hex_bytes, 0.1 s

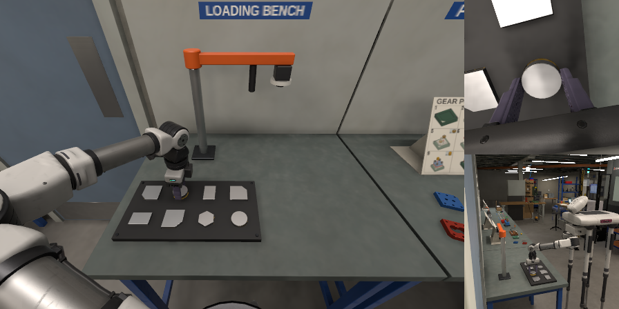R -180 502 428, -10 100 0, 1 0 100, 50. Base. Head 0 39. Camera 1400, 0 63 78, 100 0 0

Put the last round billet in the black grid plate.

7F57FB813800800800A1C800800800800800
